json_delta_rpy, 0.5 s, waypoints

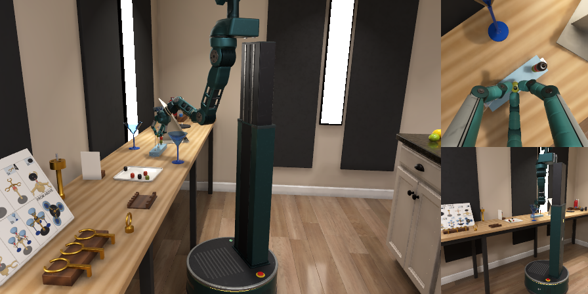R 302 -469 121, 18 -38 -91, -98 3 -21, 11, tips 0 -13 152, 14 8 153, -11 6 152. Base. Camera 775 1612 593, -38 -89 -25, -92 39 1

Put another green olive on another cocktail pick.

{"arm": {"position": {"x": 0.3, "y": -0.3, "z": -56.4}, "rotation": {"roll": -0.1, "pitch": 0.0, "yaw": 0.0}, "grip": 0.09, "thumb": {"thumb_x": 0.0, "thumb_y": -1.2, "thumb_z": 0.3}, "index": {"index_x": 1.2, "index_y": 0.1, "index_z": 0.2}, "middle": {"middle_x": -1.1, "middle_y": 0.6, "middle_z": 0.0}}}
